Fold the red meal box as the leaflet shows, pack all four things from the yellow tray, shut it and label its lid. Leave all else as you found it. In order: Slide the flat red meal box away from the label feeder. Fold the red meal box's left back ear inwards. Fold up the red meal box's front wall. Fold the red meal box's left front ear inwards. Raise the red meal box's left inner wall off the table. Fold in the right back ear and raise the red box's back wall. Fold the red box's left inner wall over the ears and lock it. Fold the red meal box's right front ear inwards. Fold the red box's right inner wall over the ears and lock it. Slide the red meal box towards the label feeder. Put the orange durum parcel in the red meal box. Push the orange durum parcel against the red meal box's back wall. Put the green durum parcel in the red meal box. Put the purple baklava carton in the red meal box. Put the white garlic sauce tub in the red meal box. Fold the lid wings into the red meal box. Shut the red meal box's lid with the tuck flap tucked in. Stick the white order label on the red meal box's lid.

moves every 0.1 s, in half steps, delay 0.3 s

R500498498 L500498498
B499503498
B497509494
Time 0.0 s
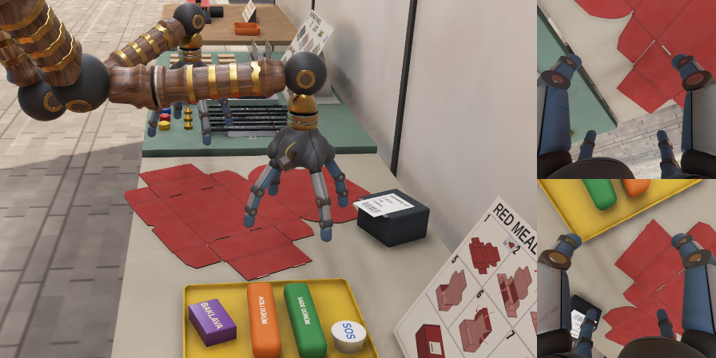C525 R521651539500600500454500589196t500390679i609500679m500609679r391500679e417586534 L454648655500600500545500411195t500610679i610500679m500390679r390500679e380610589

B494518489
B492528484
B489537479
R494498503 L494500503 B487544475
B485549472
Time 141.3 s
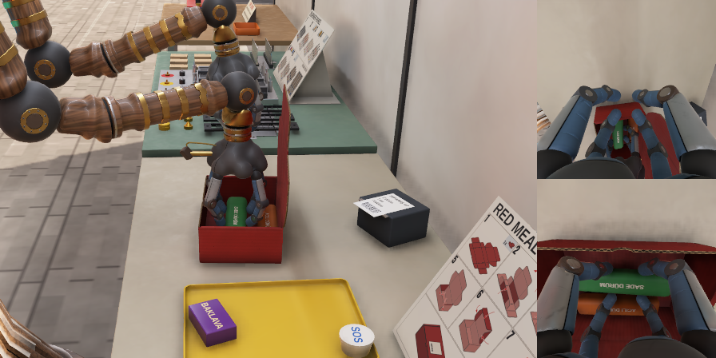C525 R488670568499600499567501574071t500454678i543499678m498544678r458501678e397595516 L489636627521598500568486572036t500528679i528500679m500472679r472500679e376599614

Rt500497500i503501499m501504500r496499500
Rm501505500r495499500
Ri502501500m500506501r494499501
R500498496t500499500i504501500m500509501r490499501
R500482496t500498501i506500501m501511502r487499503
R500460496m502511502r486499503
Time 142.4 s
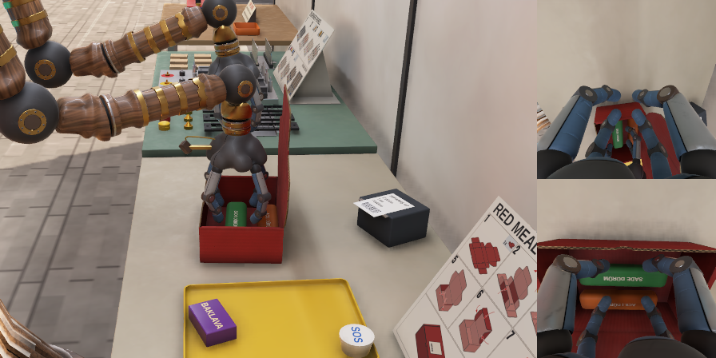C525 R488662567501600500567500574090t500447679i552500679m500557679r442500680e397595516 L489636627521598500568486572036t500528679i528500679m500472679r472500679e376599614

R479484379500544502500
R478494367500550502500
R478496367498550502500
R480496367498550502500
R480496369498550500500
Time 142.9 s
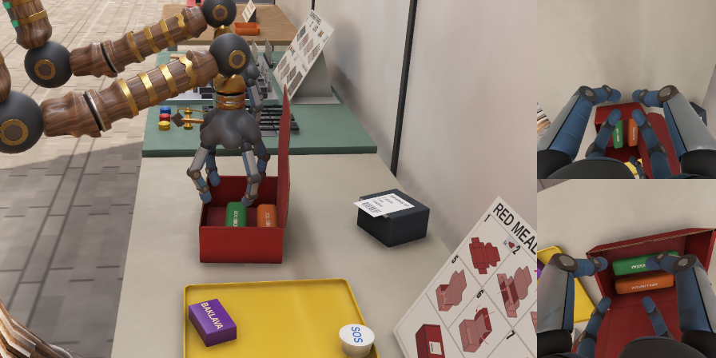C525 R485646549501600501583499555097t500442679i558500679m500558679r441500679e390598509 L489636627521598500568486572036t500528679i528500679m500472679r472500679e376599614

R486498369498548500500
R494502368498546500500
R502506369498546500500
R506506373498546500500
R508504385500542500500
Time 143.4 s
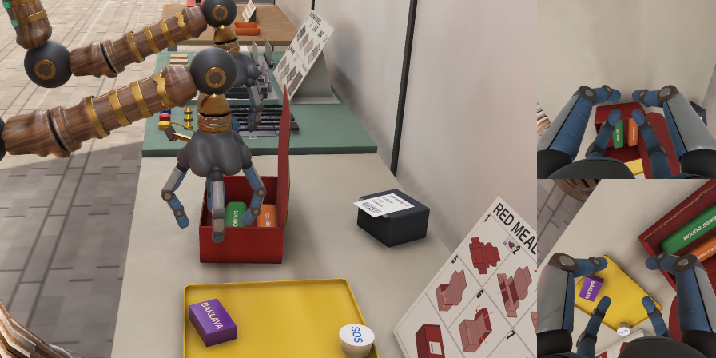C525 R480645512501600501599499510097t500442679i558500679m500558679r441500679e380601498 L489636627521598500568486572036t500528679i528500679m500472679r472500679e376599614

R505504405500534500500
R501502446498520500500
R501498484
hold
R498498504
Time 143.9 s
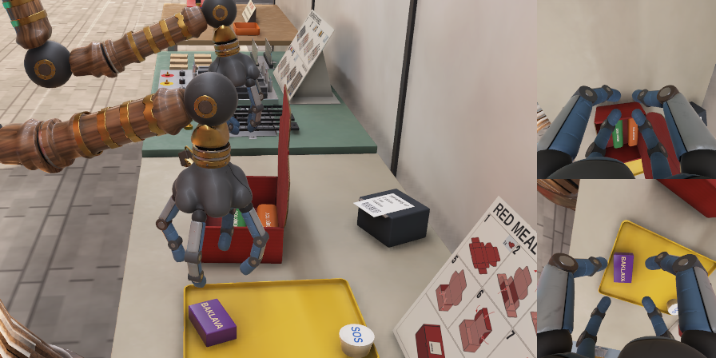C525 R482647480500600501595500470097t500442679i558500679m500558679r441500679e382601494 L489636627521598500568486572036t500528679i528500679m500472679r472500679e376599614

hold
hold
R496544500
R496588498500498500500
R496600498
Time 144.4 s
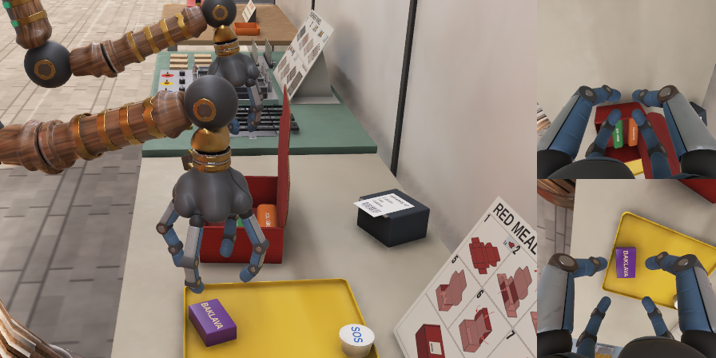C525 R482647477500600500595500467097t500442679i558500679m500558679r441500679e382601494 L489636627521598500568486572036t500528679i528500679m500472679r472500679e376599614

R496590500
R496566500
R496536500
R498514500
hold
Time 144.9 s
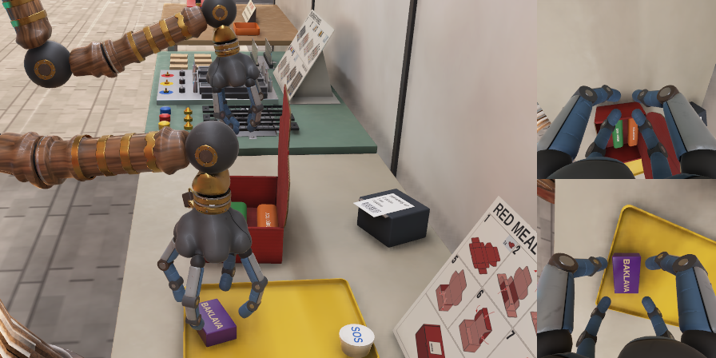C525 R482667477499600500595501468097t500442679i558500679m500558679r441500679e379601493 L489636627521598500568485572036t500528679i528500679m500472679r472500679e376599614

hold
Rt500503500i497500500m500497500r503500500
Rt500505500i495500500m500495500r505500500
Rm500495500r505500500
Rt500505500i495500500m500495500r505500500
Rt500505500i495500500m500495500r505500500
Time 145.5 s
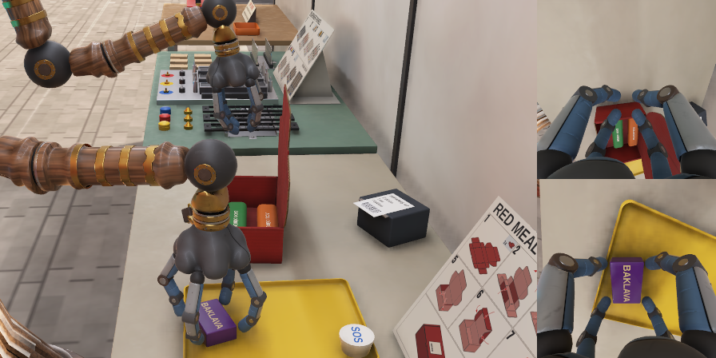C525 R482672477500600500595500468097t500442679i558500679m500558679r442500679e379602493 L489636627521598500568485572036t500528679i528500679m500472679r472500679e376599614

Rt500505500i495500500m500495500r505500500
Rt500501500i499500500m500499500r501500500
Rt500503499i495500499m500495499r505500499
Rt500506498i490499497m500490497r509501497
hold
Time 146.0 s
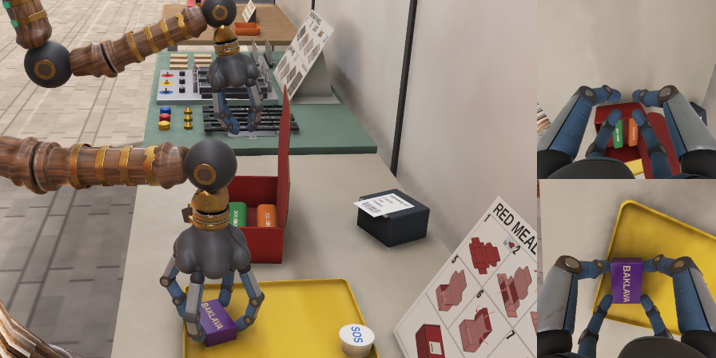C525 R482672477500600500595500468082t500449679i551500679m500551679r449500679e379602493 L489636627521598500568485572036t500528679i528500679m500472679r472500679e376599614

hold
Ri492499498m499493498
Rm498493498
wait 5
R498496502i492498498m498493498
R498492502
R498480500
R498450500
R498422500
R498416500
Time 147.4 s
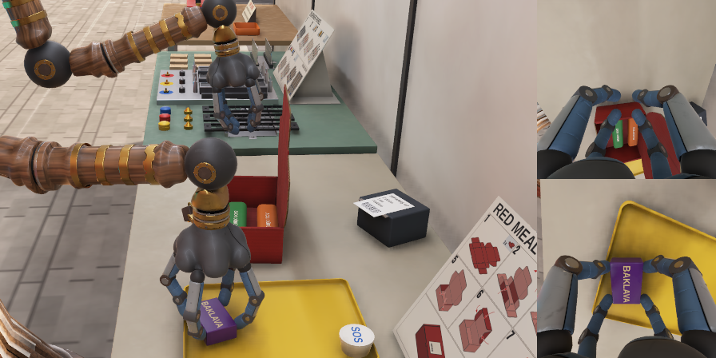C525 R482671477500600500595500468080t500450678i550500678m501549678r450499678e379602493 L489636627521598500568485572036t500528679i528500679m500472679r472500679e376599614

R498430500i492497498m497493498
R498458500
hold
hold
hold
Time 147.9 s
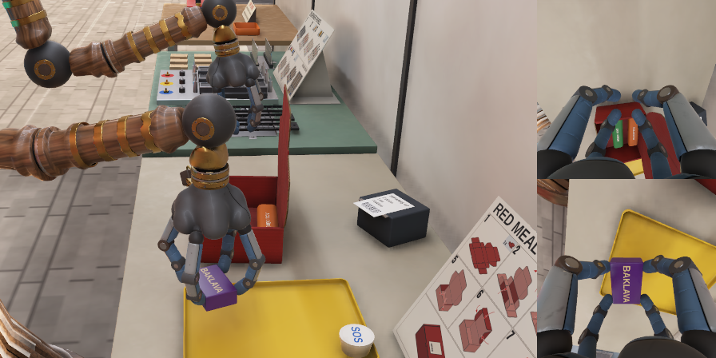C525 R482653477501600500595499468080t500450678i550500678m501549678r450499678e380601493 L489636627521598500568486572036t500528679i528500679m500472679r472500679e376599614

R495486555500476500500
R490474611500454500500
R488470632498446500500
R492472631500444500500i492496498
R504476628502444500500
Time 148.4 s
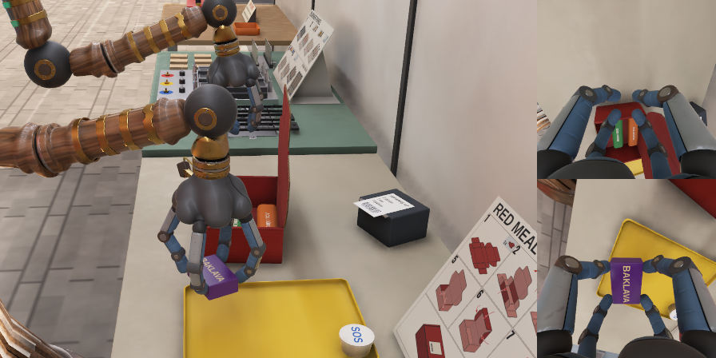C525 R481650485500600500598500480080t500450679i550500678m500549678r450499678e380601494 L489636627521598500568485572036t500528679i528500679m500472679r472500679e376599614

R516484627502446500500
R529494624500448500500e548488546
R539498623500448500500
R544498625502448500500
R543500617502452500500
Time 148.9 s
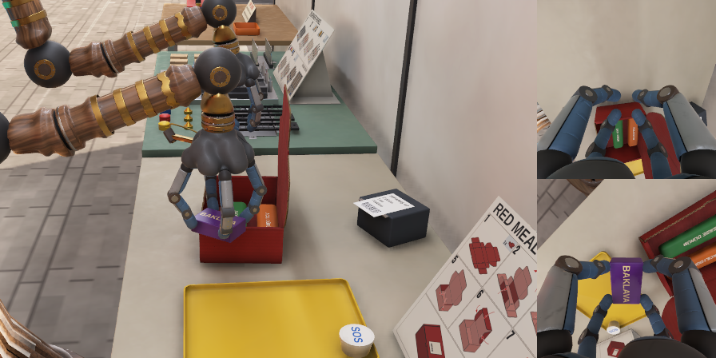C525 R483645520500600499595500532080t500450679i550500678m500549678r450499678e382601499 L489636627521598500568485572036t500528679i528500679m500472679r472500679e376599614

R535516599502460500500
R527536574502470498500
R513560537502482498500
R503574508t500504499i494497499m498496499r505502499
R498560496t500501500i498499500m499498500r502501500
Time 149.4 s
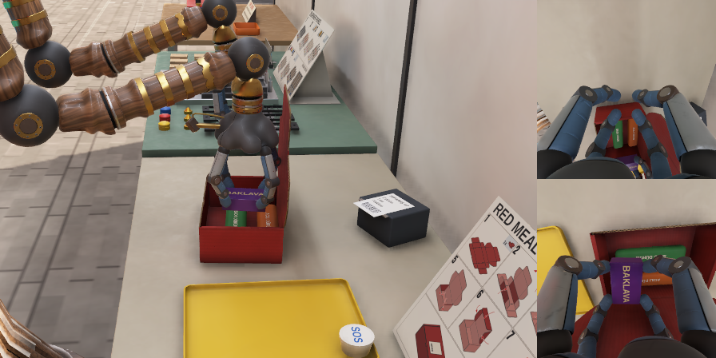C525 R494648551499600499572501569080t500450679i550500678m500549678r450499678e398595513 L489636627521598500568485572036t500528679i528500679m500472679r472500679e376599614

R497534494t500499500i501500500m500501500r499500500
R498514496t500499500i501500500m500501500r499500500
Rt500498500i502499500m500502500r498500500
Rt500498500i502499500m499503500r497501500
Rt500495500i506499500m499506500r494501500
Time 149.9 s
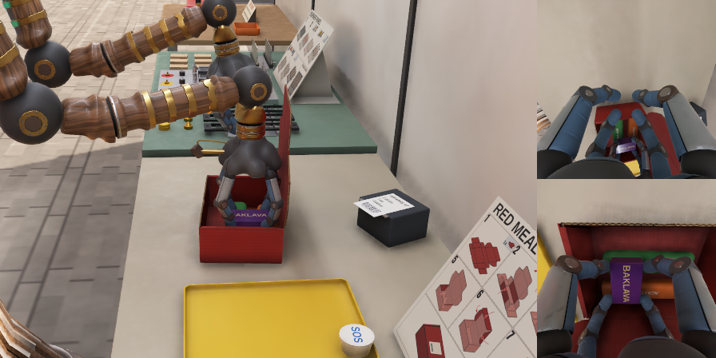C525 R495663555500600500568500573082t500448679i551500679m501550679r449499679e399595514 L489636627521598500568486572036t500528679i528500679m500472679r472500679e376599614

Rt500495500i505500500m499506500
Rr495501500
R500496498r496501500
R498482498t500497500i503500500m500503500r493501500
R496462496t500502500i497500500m500498500r500501500
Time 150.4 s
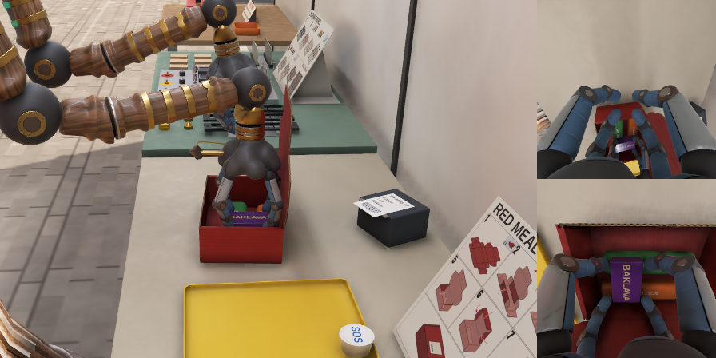C525 R495663555500600500568500573094t500443679i557500679m500556679r444499679e399595514 L489636627521598500568486572036t500528679i528500679m500472679r472500679e376599614

R487436489500498500500t500509500i491500500m500492500r509501500
R478418476500494500500t500512500i488500500m500488500r512500500
R468438441498480500500t500506500i495500500m500490500r512500500
R461470401498464500500t500505500i495500500m500495500r505500500
R457490377498456500500t500501500i498500500m500499500r501500500
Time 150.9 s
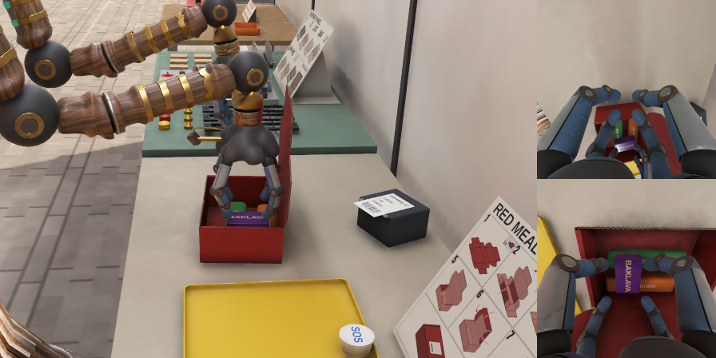C525 R494652553501600500568499574087t500447679i553500679m500554679r445500679e398595513 L489636627521598500568486572036t500528679i528500679m500472679r472500679e376599614

R458494373498456498500t500505499i493500499m500495499r504500499
R471496378496456498500t500501500i498500500m500499500r501500500
R489496384496456500500t500504499i495500499m500494499r506500499
R527498397496456500500t500499500i501500500m500501500r500500501
R564500410496454498500i502500500
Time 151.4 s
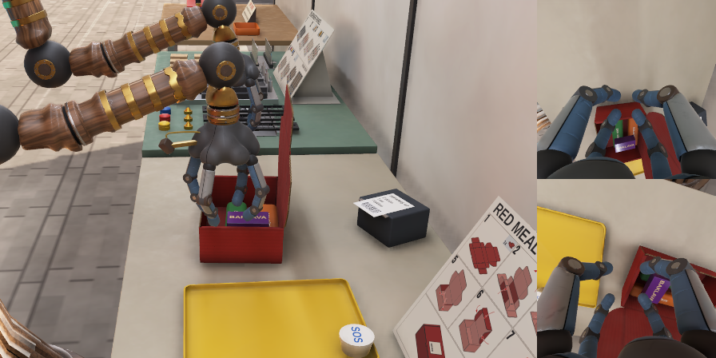C525 R484645525503600500538499593071t500455679i545500679m500545678r454500678e385600501 L489636627521598500568486572036t500528679i528500679m500472679r472500679e376599614

R589502418496454496500m500503501
R601502422496454496500r499500500
R603502422498454496500
R603502422498454496500
R603500422495454494500
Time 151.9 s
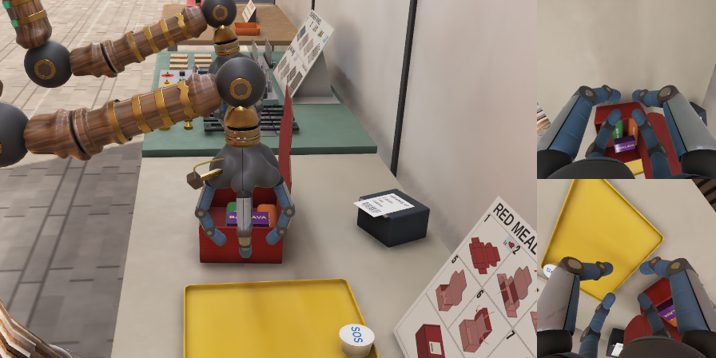C525 R498646498505600499495501600072t500454678i546500679m500545679r455500679e391599498 L489636627521598500568486572036t500528679i528500679m500472679r472500679e376599614

R605500422495454494500e601452483
R605500422497454494500
R602500426497456494500
R577498443495466494500
R547496466498480496500
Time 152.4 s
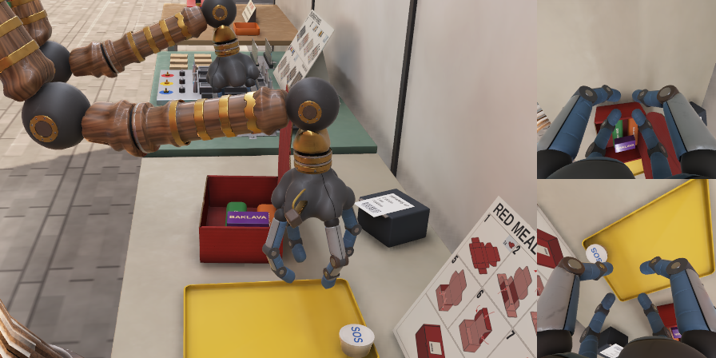C525 R527647477506600500452503588072t500454678i546500679m500546679r455500679e417589495 L489636627521598500568485572036t500528679i528500679m500472679r472500679e376599614

R521496486498490496500
hold
hold
hold
hold
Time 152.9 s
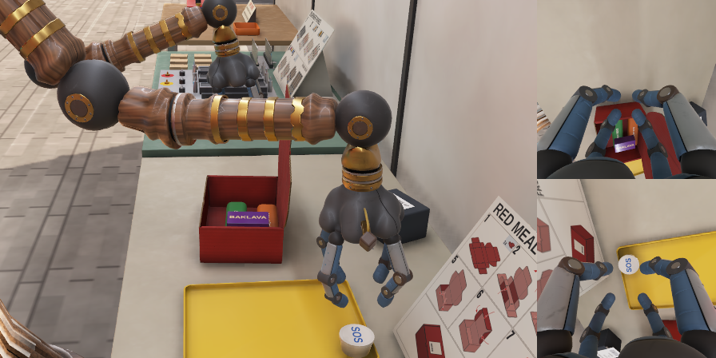C525 R543647466508600501433505574072t500454678i546500679m500546679r455500679e435577488 L489636627521598500568485572036t500528679i528500679m500472679r472500679e376599614

hold
hold
R498498502
hold
hold
R500540504
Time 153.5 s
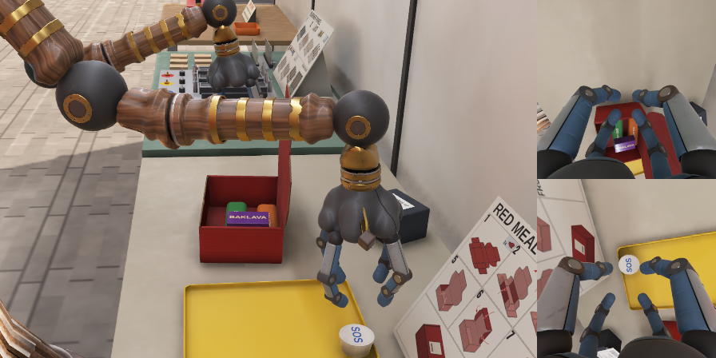C525 R543647466509600500433506574072t500454678i546500679m500546679r455500679e434578488 L489636627521598500568485572036t500528679i528500679m500472679r472500679e376599614

R503584506
R500600504
R500590502
R498564502
R496534500
R496512500
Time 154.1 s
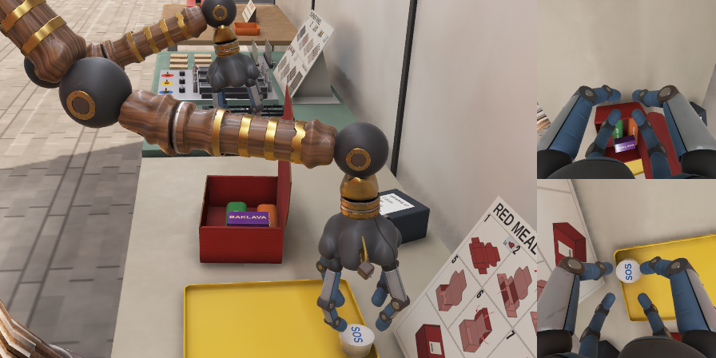C525 R544662467508600500433505574072t500454678i546500679m500546679r455500679e436576487 L489636627521598500568485572036t500528679i528500679m500472679r472500679e376599614

hold
hold
Rt500502500i498500500m500497500r503500500
Rt500504500i495500500m500495500r505500500
Rm500495500r505500500
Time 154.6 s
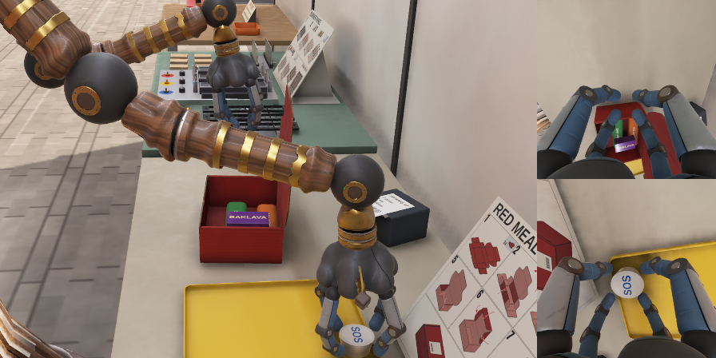C525 R544672467509600500434506574072t500454678i546500679m500546679r455500679e438574486 L489636627521598500568485572036t500528679i528500679m500472679r472500679e376599614

Rt500504500i495500500m500494500r505500500
Rt500504500i495500500m500495500r505500500
Rt500504500i495500500m500494500r505500500
Rt500504501i501500500m500494500r505500500
Rt500504501i502500500m500499500r505500500
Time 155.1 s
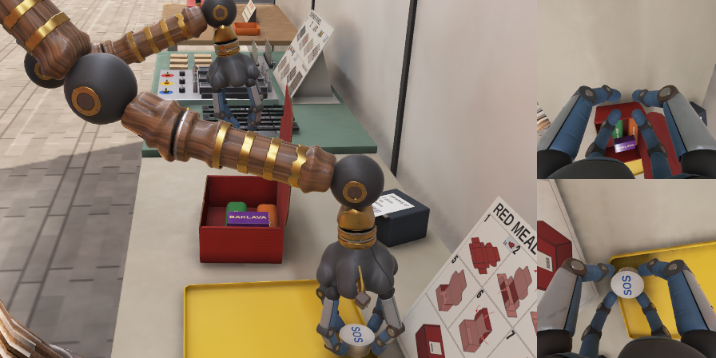C525 R544672467509600500434506574061t500459678i541500679m500540679r460500679e438574486 L489636627521598500568485572036t500528679i528500679m500472679r472500679e376599614

Rt500501500i497500499m500497499r502500499
Rt500503497i491500497m500492496r506500497
Rt500504497i490500497m500490496r507500497
Ri492500498r507500497
Ri493501498m500492497
hold
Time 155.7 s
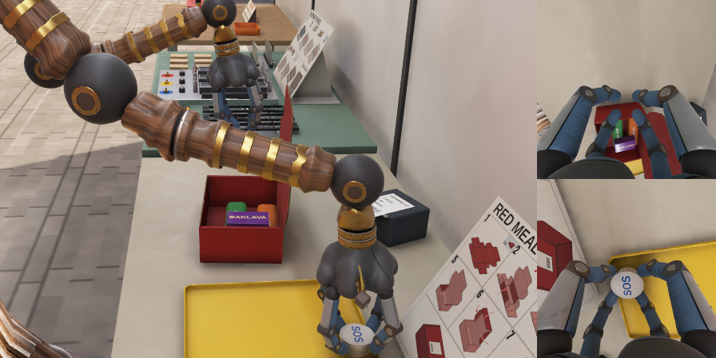C525 R544672467509600500434506574055t500462679i539500679m500536679r465500679e438574486 L489636627521598500568485572036t500528679i528500679m500472679r472500679e376599614

hold
hold
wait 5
R498490502
R498478502
R498450500
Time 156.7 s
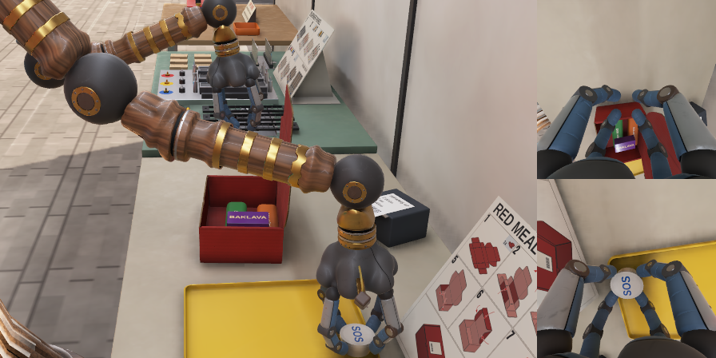C525 R544672467509600500434506574054t500462678i538500679m500535679r465500678e438574486 L489636627521598500568485572036t500528679i528500679m500472679r472500679e376599614

R496422500
R496414500
R498424500e505496510
R498454500
R498484502
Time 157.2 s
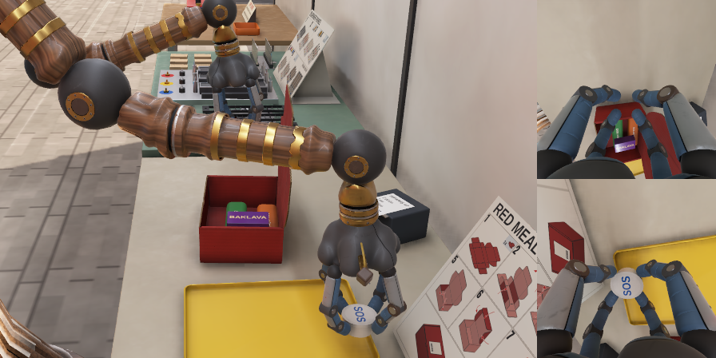C525 R544660467509600500434506574054t500462678i538500679m500535679r465500678e435576487 L489636627521598500568486572036t500528679i528500679m500472679r472500679e376599614

Ri493500498m499493498r506501498
hold
hold
hold
R496496500
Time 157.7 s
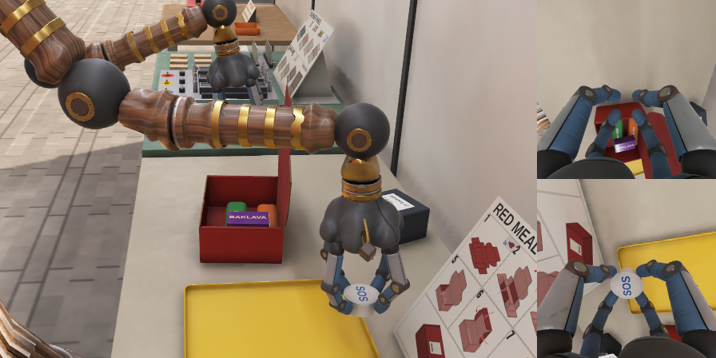C525 R544652467509600500433506574054t500462678i538500679m499535679r465500678e435577488 L489636627521598500568486572036t500528679i528500679m500472679r472500679e376599614

R496496500
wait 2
R459492530
R417488558
R396488572
R392486574
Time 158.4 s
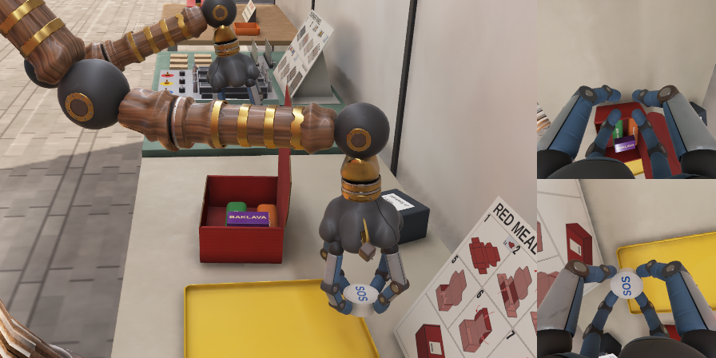C525 R544652467509600500434506574054t500462678i538500679m499535679r465500679e435577488 L489636627521598500568485572036t500528679i528500679m500472679r472500679e376599614

R390488576
R393488578
R393488578
R390488576
R390488576
